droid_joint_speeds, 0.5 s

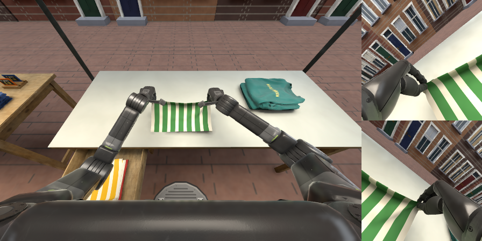R joints 42 37 -54 100 7 -57 57, 583 -168 933, 38 2 -92, 92 5 38, 0, tips 15 42 125, 19 54 126, 2 48 126, -12 47 121, -28 50 109. L joints 27 18 -26 98 2 -60 29, 592 160 935, 38 -2 -92, -92 5 -38, 0, tips 15 -36 125, 20 -51 126, 9 -51 127, -13 -47 121, -27 -49 109. Torso joints 363. Base. Head 0 54. Camera 67 0 1445, 58 0 -81, 0 -100 0

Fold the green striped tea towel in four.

[0.18, -0.01, 0.04, 0.05, -0.01, -0.04, -0.03, 1.00, 0.000, 0.000, 0.000, 0.000, 0.000, 0.000, 0.000, 0.000, 0.000, 0.000, 0.000, 0.000, 0.000, 0.000, 0.000, 0.17, 0.01, 0.06, 0.11, 0.03, -0.06, -0.04, 1.00, 0.000, 0.000, 0.000, 0.000, 0.000, 0.000, 0.000, 0.000, 0.000, 0.000, 0.000, 0.000, 0.000, 0.000, 0.000, 0.001, 0.000, 0.000, 0.000, 0.00, 0.00]
